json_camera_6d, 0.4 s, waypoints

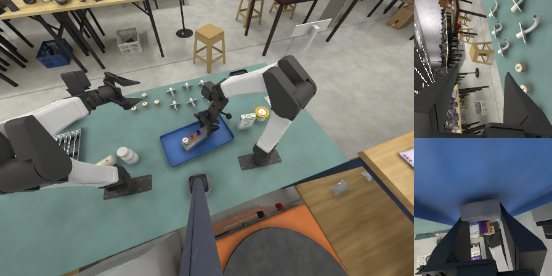R -7 -35 700, -53 73 44, 63 68 -37, 50. L -298 -202 603, 54 -50 68, -19 71 68, 75. Camera 626, 0 -46 -89
{"right": {"position": [-0.007, -0.035, 0.700], "rotation": [0.571, -0.077, 0.817, 0.629, 0.681, -0.375], "gripper": 0.050}, "left": {"position": [-0.298, -0.202, 0.603], "rotation": [0.821, 0.496, -0.281, -0.193, 0.706, 0.681], "gripper": 0.075}}

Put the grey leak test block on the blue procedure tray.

{"right": {"position": [-0.014, -0.034, 0.705], "rotation": [0.542, -0.072, 0.837, 0.633, 0.691, -0.350], "gripper": 0.040}, "left": {"position": [-0.297, -0.203, 0.602], "rotation": [0.821, 0.497, -0.281, -0.193, 0.704, 0.683], "gripper": 0.075}}
